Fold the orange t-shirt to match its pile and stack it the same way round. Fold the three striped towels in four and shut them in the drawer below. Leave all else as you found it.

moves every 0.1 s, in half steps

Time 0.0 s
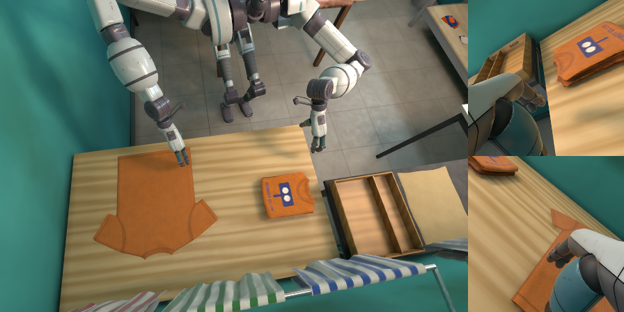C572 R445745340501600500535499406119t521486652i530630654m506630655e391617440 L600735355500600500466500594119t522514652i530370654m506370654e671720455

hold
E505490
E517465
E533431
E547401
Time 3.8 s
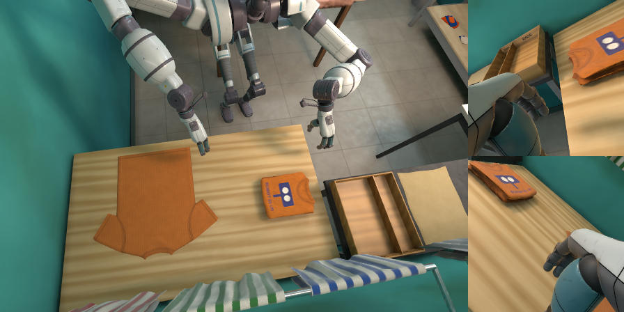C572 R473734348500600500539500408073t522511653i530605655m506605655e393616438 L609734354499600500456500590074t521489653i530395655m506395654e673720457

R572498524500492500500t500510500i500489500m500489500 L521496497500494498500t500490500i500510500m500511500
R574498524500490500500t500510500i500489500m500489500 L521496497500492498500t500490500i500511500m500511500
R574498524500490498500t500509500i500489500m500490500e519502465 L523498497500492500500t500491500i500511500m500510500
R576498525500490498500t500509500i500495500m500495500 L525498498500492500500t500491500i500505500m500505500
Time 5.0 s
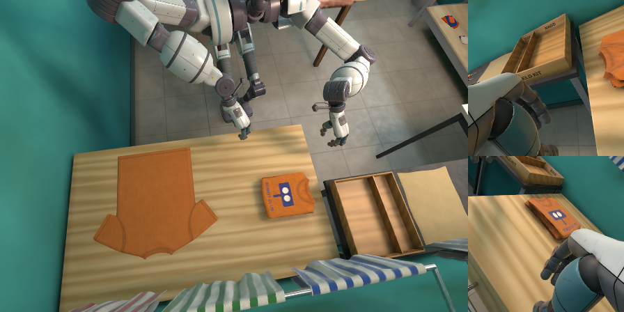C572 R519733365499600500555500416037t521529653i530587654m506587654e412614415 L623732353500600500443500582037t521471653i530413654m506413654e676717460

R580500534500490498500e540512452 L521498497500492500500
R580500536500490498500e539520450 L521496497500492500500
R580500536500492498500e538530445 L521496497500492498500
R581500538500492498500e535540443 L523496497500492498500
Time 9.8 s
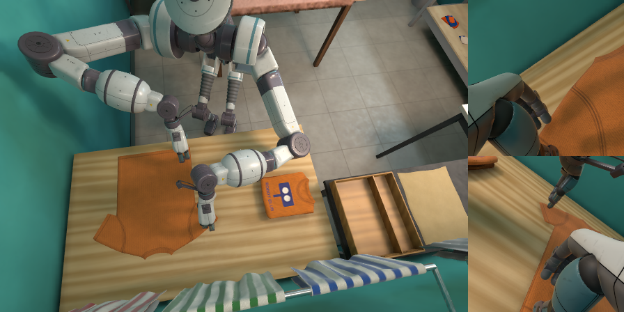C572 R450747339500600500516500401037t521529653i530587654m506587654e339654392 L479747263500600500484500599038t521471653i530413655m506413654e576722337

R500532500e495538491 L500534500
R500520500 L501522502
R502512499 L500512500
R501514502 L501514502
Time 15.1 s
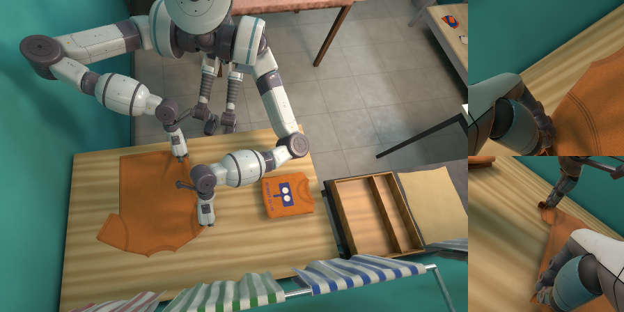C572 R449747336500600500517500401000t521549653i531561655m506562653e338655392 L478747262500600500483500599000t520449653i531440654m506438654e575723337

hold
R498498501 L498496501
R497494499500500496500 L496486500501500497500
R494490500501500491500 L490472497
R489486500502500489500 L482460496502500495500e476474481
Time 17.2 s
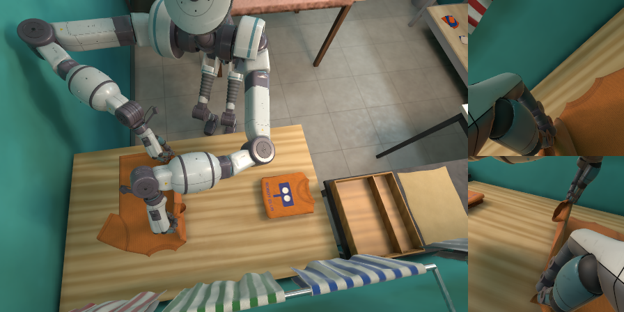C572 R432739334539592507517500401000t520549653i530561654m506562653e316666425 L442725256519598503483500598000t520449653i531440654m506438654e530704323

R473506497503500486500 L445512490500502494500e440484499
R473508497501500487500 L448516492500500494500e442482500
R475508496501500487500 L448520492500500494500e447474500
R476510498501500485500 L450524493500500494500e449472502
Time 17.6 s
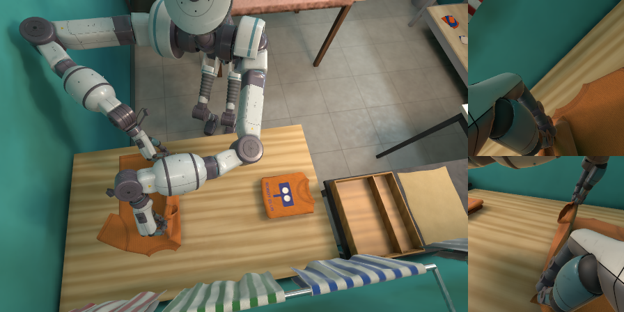C572 R428741333547588508517500401000t520549653i530561654m506562653e314669431 L432728254524597504483500599000t520449653i531440654m506438654e518700323

R478512498503502484500 L454528491500500494500e448482504
R478514499503500486500 L457530492500500494500e448496509
R478514498503500486500 L457536492500502496500e448506510
R480516499501500485500 L461538493500502496500e453508511
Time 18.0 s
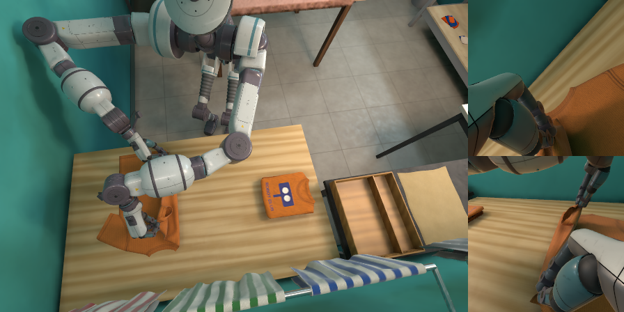C572 R423743333556582510517500401000t520549653i530561654m506562653e312673436 L423734253528596505483500599000t520449653i531440654m506438654e507698324

R483518500501500485500 L468542495500500494500e455512510
R483520500501500487500 L473546495500500494500e459514511
R484518497501500487500 L475546496500500494500e462514512
R489516498502502489500 L484538497
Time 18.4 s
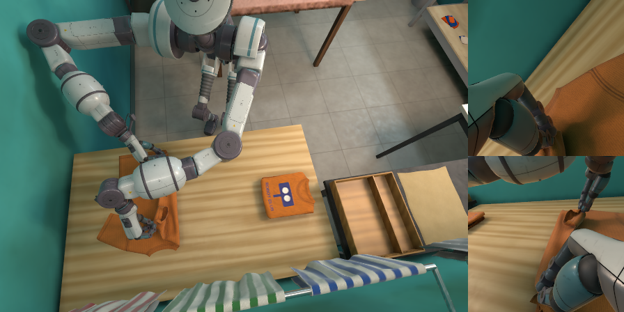C572 R420746333563577511517500401000t520549653i530561654m506562653e311678439 L417743252532594506483500599000t520449653i531440654m506438654e498700327

R491512499502502493500 L489528500499500496500
R496506501500500496500
hold
hold
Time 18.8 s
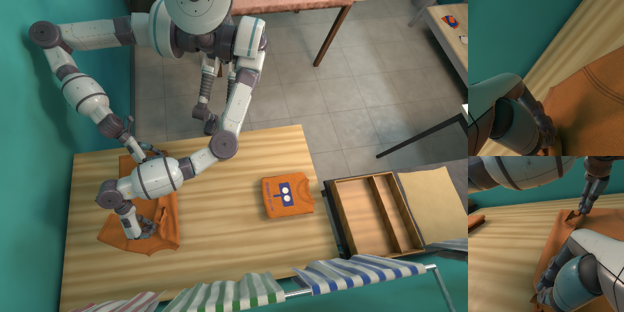C572 R419748333566574511517500401000t520549653i530561654m506562653e310680440 L416746252534594506483500599000t520449653i531440654m506438654e496702327

hold
hold
R503500501503502497500 L499500498499502496500
R504500505505502492500 L500498500498504490500
R507502506508502486500 L498498501498504482500
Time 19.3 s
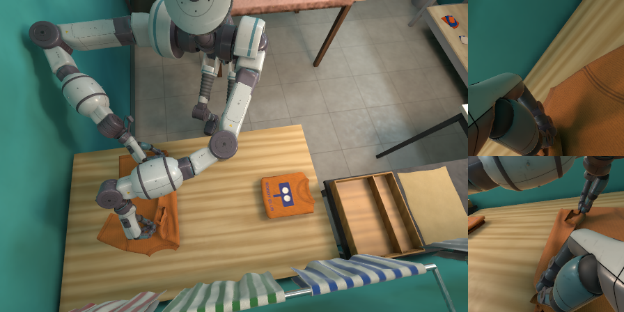C572 R420747333568572512516501401000t520549653i530561654m506562653e310680440 L416746251537593505484501599000t520449653i531440654m506438654e495701328

R507502506508504482500 L499496503496506478500
R507504508508504480500 L499496503495506476500
R507502508508504480500 L503496501494506477500
R509502507508504482500 L501496502494506477500e477478506
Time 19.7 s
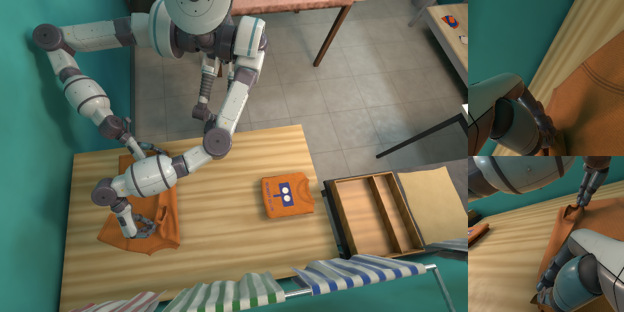C572 R421748335577563514514505401000t520549653i530561654m506562653e310685442 L417745252551586500489506599000t520449653i531440654m506438654e490699329

R509500507508504482500e500512504 L501498502495506476500
R508502510510504481500e498512507 L500496500495506476500
R508502510509504479500e499522509 L501498502495506476500
R508504510509504479500e499522509 L501498502495508476500
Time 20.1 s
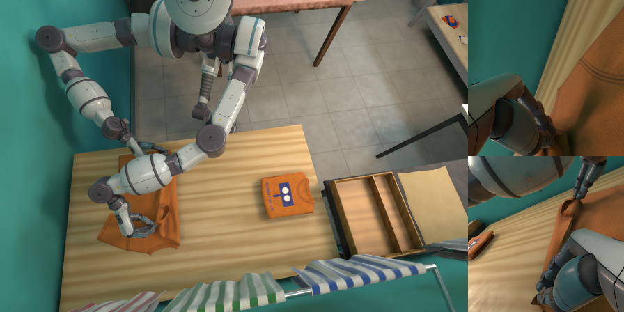C572 R423747336584552516512510401000t520549653i530561654m506562653e310688443 L418744252564577495494511599000t520449653i531440654m506438654e485696331

R509502507508504480500e500514504 L501498502495508476500
R509502507508506482500e500520506 L503498501494506477500
R509504507508504482500e499526509 L503498501494506477500
R507502508507504485500e500526511 L500496500495506481500
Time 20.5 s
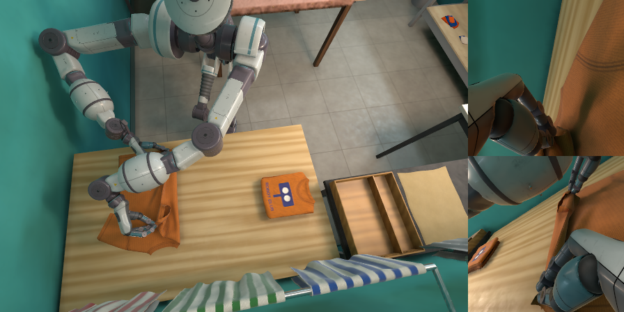C572 R425747338590540516511514402000t520549653i530561654m506562654e310692445 L418743252575565489501515599000t520449653i531440654m506438654e481696332

R505502507506502487500 L500498500497504486500
R503500503
hold
hold
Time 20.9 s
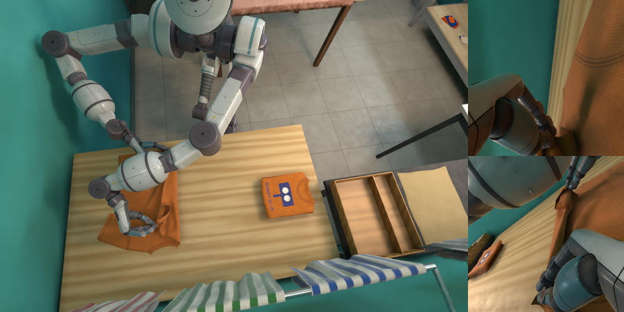C572 R426747338593534516511516402000t520549653i530561654m506562654e310695445 L419743252579560487504516599000t520449653i531440654m506438654e480696333

L500500500
hold
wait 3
R494502500 L496502500
R489502500 L490504497
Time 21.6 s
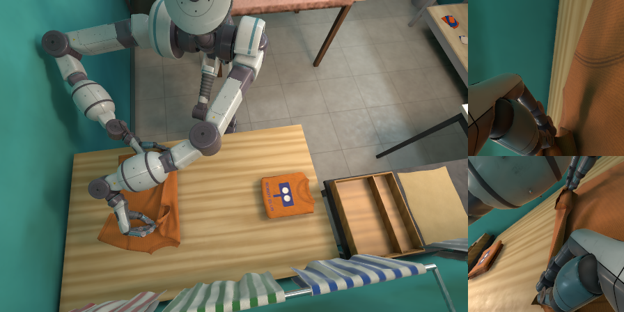C572 R426747338593534516511516402000t520549653i530561654m506562654e310695446 L418743252579560487504516599000t520449653i531440654m506438654e479696333

R485502501 L486506497
R485502501 L484504497
R484504502 L487504499
R485502499 L489504498
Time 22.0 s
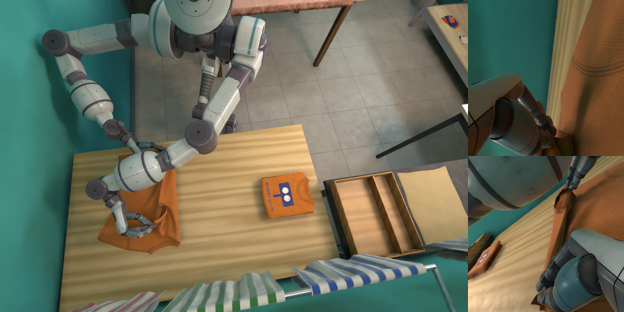C572 R422748338593534516511516402000t520549653i530561654m506562654e309695447 L416744251579560487504516599000t520449653i531440654m506438654e475697335

hold
L496502500
hold
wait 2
R496502501t505530487i499481491m501493496 L497500499t505471487i498517492m500506496
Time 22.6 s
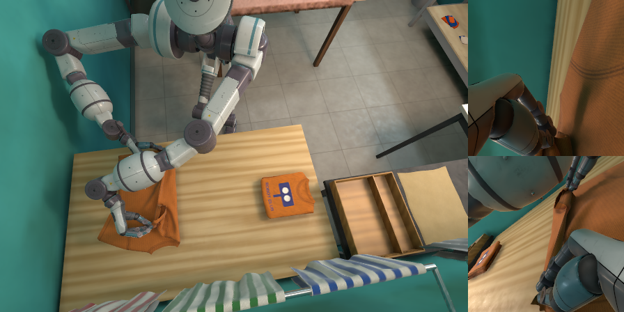C572 R422748338593534516511516402000t520549653i530561654m506562654e309695448 L415744251579560487504516599000t520449653i531440654m506438654e474697336

R494502502t503511495i500498498m500505499 Lt503490495i499501498m500494499
R494500502t501489500i500515501m500514500 L496500500t502512500i500484502m500486500
R494498502t501482500i501521501m500520501 L496500500t503520501i501480501m500478503
R494498502t502479501i500521501m500518502 L494500500t502521502i500480501m500483502
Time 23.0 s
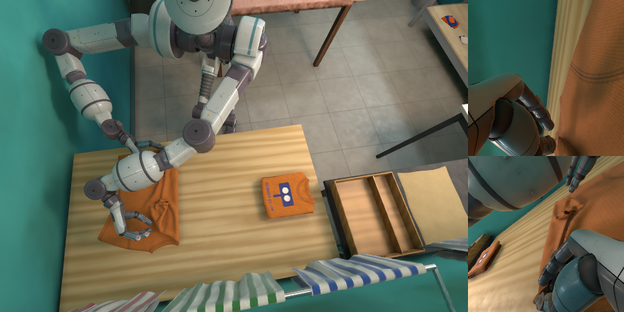C572 R421748338593534516511516402021t521537653i530578655m506579654e309695449 L414744251579560487504516599019t522462653i530423655m506421655e473697336

R492500501t500488500i500513499 L491500499t500512501i500488500m500490501
R484498497500500504500t500497500i500504499m500504500 L482498498500500504500t500504500i500495499
R471494496499500509500 L469494497498500511500
R459488492497500516500 L458488496497500520500
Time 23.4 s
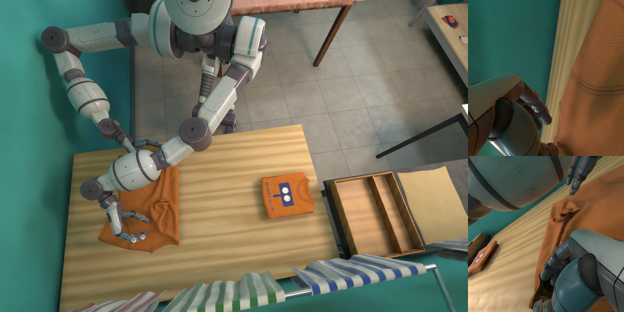C572 R416747338591538516510516402034t521530653i530585654m506585654e309694450 L409744250576564487503517599033t522469653i530415655m506415655e469697338

R452488492498500518500 L453484494496500525500
R454484491496500518500 L457482494497502527500
R459484492494498519500 L464482496497504527500
R465482492492496520500 L471480498499504526500
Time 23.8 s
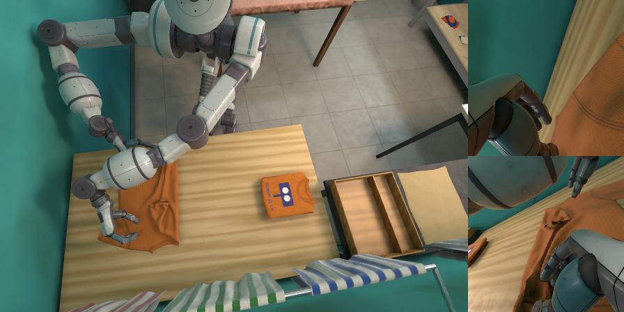C572 R407745336586550514509514401034t521531653i530585654m506585654e308688453 L400741249563576485501519598033t522469653i530415654m506415655e467695340

R469482492492494518500 L478478498501504527500e529480481
R469480492492494518500 L482478498503506526500
R469480492491494516500 L481476501503508526500
R473478491489494517500 L484476502503506526500
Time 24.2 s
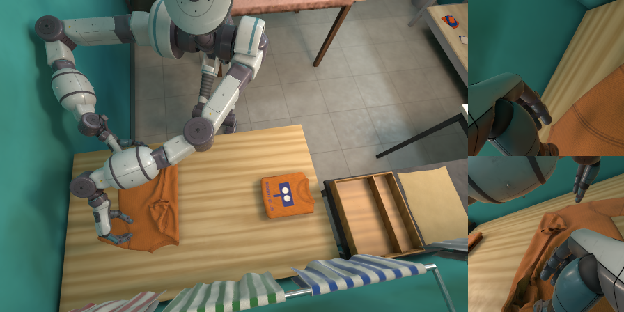C572 R401741335579560514511509401034t521531653i530585654m506585654e308685454 L396737249548586484502517598033t522469653i530415654m506415655e473692336

R476478492491494516500 L485474499503506526500
R478476493492494518500 L489472500503506526500e545484477
R483474494492496518500 L492472501503506526500e547474476
R487474494490496519500 L494466502503506526500e551474477
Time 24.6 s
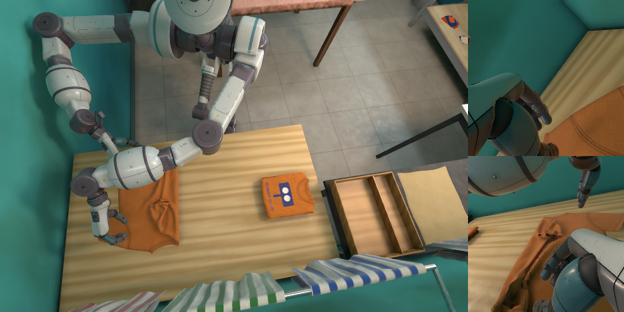C572 R396737333570570512514504401034t521531653i530585654m506585654e308682455 L393731249531594484502516599033t522469653i530415654m506415655e482689331

R490474495491494516500 L497468503505506526500e552480479
R494478496492494514500 L500474504504504522500e544486482
R498482494495496510500 L499480503504504516500
L501490502503502509500
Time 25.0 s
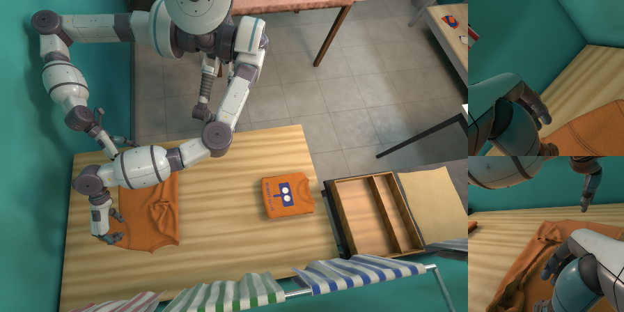C572 R395733332564576511517500401034t521531653i530585654m506585654e308680455 L392726250518597485504514599033t522469653i530415654m506415655e490686328

L500496500
hold
hold
hold
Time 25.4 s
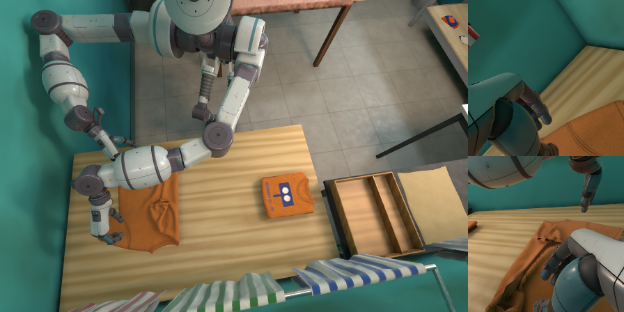C572 R395733332563576511517500401034t521531653i530585654m506585654e308679455 L392726250517598486503514599033t522469653i530415654m506415655e491686328

R505500502496494501500t500497500i500503500m500503500 L509500501500502500500t500503500i500497500m500497500
R511500502493486505500 L517502505501506502500
R518500504492478507500 L525504506503508501500t500503500i500497500
R520498503490474508500 L531506508503510503500
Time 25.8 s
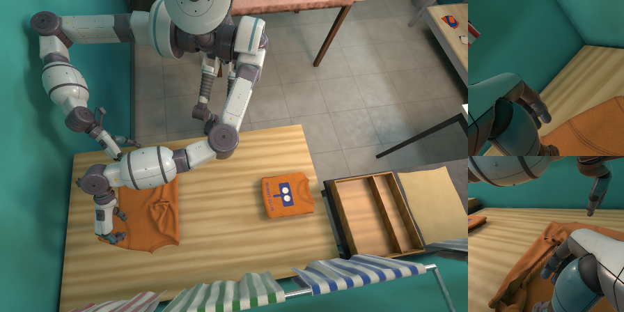C572 R397733333559579514527497404040t521528653i530588654m506588654e308679453 L395727251515598486507513599039t521472653i530412655m506412655e496687326

R522498502488472509500 L533506509505510502500
R523500504488470509500 L533508509505512502500
R523500504488470509500 L531506510505512502500
R523500504488472507500 L533508509505512502500e553504489
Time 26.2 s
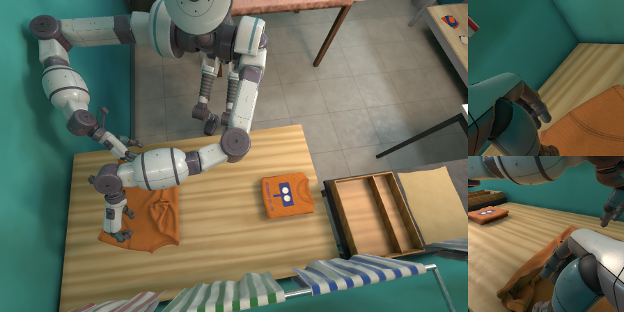C572 R401733334551584518546491412040t521528653i530588654m506588654e309679448 L401728253512598487515511598040t521472653i530412655m506412655e507689324

R523500504488472507500 L533506509505510502500
R524500506490472508500 L533504509505510502500
R523500504490472508500 L531506510505510502500
R523500504490470508500 L533506509505512502500
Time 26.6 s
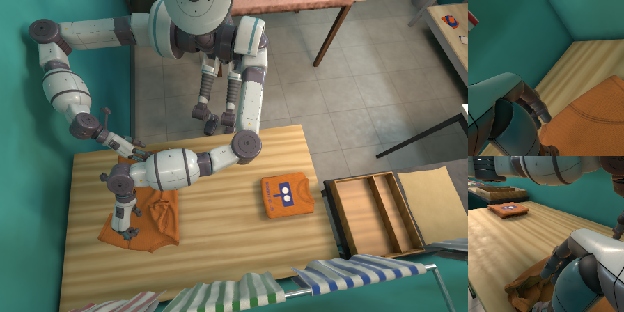C572 R406733335543588520563487423040t521528653i530588654m506588654e310679442 L408729255510599489522509597040t521472653i530412655m506412655e517691322

R521500505488470509500 L533506509505512502500
R523500504488472509500 L533506509503512503500
R524500506488472509500 L533506509505510502500
R524500506490472508500 L533506509505510502500
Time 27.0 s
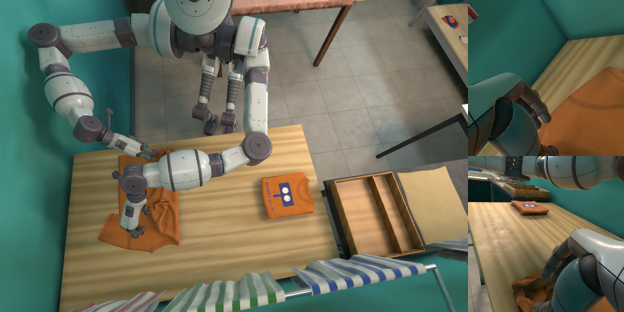C572 R410734336533592520578485439040t521528653i530588654m506588654e312679436 L414730257508599491530506595040t521472653i530412655m506412655e528693322

R523500504488472509500 L531506508505512502500
R521500505488472509500 L532506507505512502500e548504502
R524500506488470509500 L533506509505510502500
R524500506490472508500 L533504509503510503500
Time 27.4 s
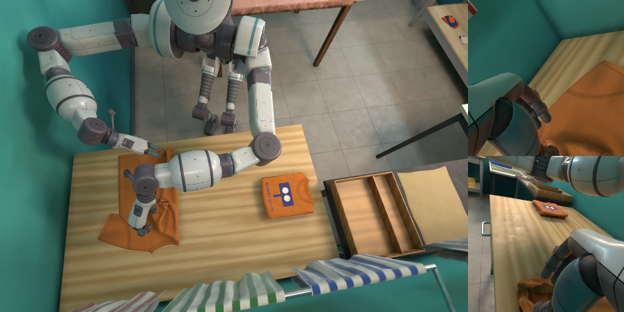C572 R414734337524596518589486457040t521528653i530588654m506588654e313678430 L421731259506600493537505593040t521472653i530412655m506412655e537694322

R524500506490472508500 L533508509503512503500
R521500505488472509500 L532508507505512502500
R522500507488470509500 L533506509505510502500
R522500507488472509500 L531504510505510502500
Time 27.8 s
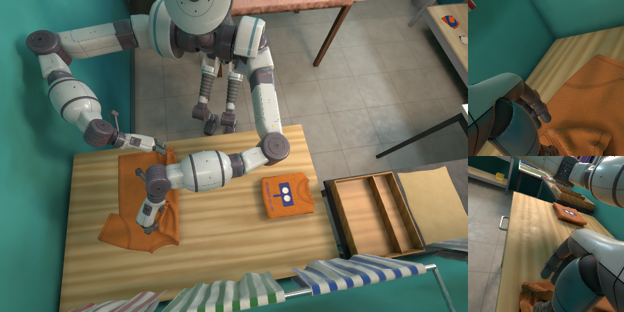C572 R418734339515598514596489476040t521528653i530588654m506588654e316677423 L427733261503600495544503590040t521472653i530412655m506412655e545697323

R524500506490472508500e515500465 L531504510505512502500
R524500506490472508500e514500467 L533506509505512502500
R524502508488472509500e514496469 L532508507503512503500
R522500507488472509500e516490468 L533508509503510503500
